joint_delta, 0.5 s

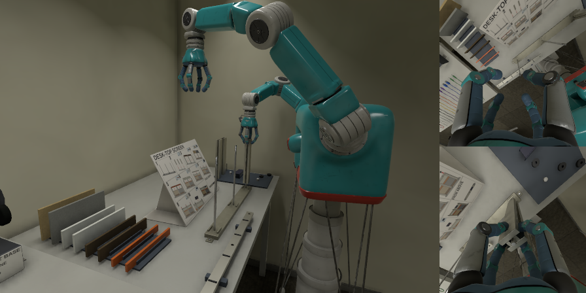R joints 118 78 -106 129 -70 72 72, 353 -260 269, 0 -1 -100, -99 11 0, 23, tips 0 -18 123, 16 0 123, 0 19 123, -16 0 122. L joints 143 37 -127 56 -28 97 -59, 496 149 512, 0 0 -100, 0 -100 0, 50, tips 0 31 123, 32 0 123, 0 -32 123, -32 0 123. Torso joints 396. Base. Camera 203 942 477, 24 -95 -19, -97 -25 3

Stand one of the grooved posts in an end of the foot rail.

R471486480509457463518485t500513494i494496498m500488495r505496498 L499500500500500500500501t500500500i500500501m500500501r500500501 B500500500
